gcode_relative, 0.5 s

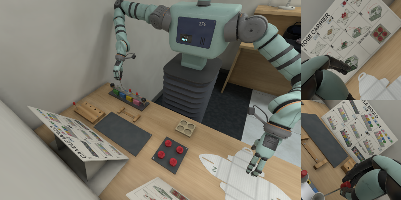R 301 -372 971, 5 0 -100, 99 13 5, 5, tips 13 31 104, 20 50 105, 6 48 105. L 449 400 982, 0 0 -100, -100 0 0, 81, tips 13 10 103, 18 -89 104, 3 -89 105. Base. Camera 813 236 1467, -60 -43 -67, -56 83 -3

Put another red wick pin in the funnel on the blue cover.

T1 G91 G1 X-6.7 Y2.6 Z-3.3 A0.0 B-0.1 C0.3 S0.0
T2 G91 G1 X-0.1 Y-0.2 Z-0.1
